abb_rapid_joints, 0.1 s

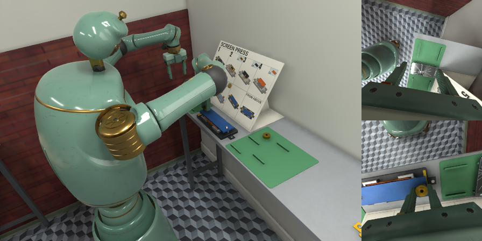R joints 110 -5 -107 70 -103 92 -138, 512 75 54, -1 0 -100, -4 100 0, 27. L joints 105 61 -84 103 136 -122 -5, 499 327 137, 0 0 -100, 100 -1 0, 71. Torso joints 249. Base. Camera 54 -760 646, 30 77 -57, 89 -44 -13
T_ROB_R: MoveAbsJ [109.5,-5.2,-106.5,69.5,-103.2,91.6,-137.7], vmax, fine, tool0;
T_ROB_R: g_MoveTo 27.2;
T_ROB_L: MoveAbsJ [104.9,60.6,-83.6,103.5,135.7,-122.1,-5.4], vmax, fine, tool0;
T_ROB_L: g_MoveTo 70.9;
Set_torso [249.3];
Set_base [0.0,0.0,0.0];

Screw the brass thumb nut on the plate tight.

T_ROB_R: MoveAbsJ [108.1,-4.6,-104.2,70.0,-106.5,93.6,-107.9], vmax, fine, tool0;
T_ROB_R: g_MoveTo 18.2;
T_ROB_L: MoveAbsJ [105.0,60.7,-83.6,103.6,135.8,-122.2,-5.3], vmax, fine, tool0;
